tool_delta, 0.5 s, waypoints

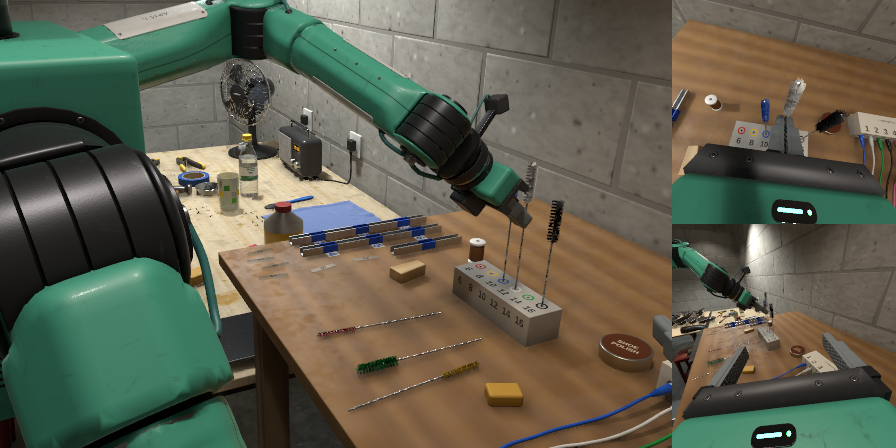R 342 273 460, 3 7 100, 99 -13 -2, 110. L 265 323 833, 68 66 31, 43 -1 -90, 2. Camera 488, 1 38 93, 100 -1 0

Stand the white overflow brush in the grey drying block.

R500500500500500500500 L480500518500501500498
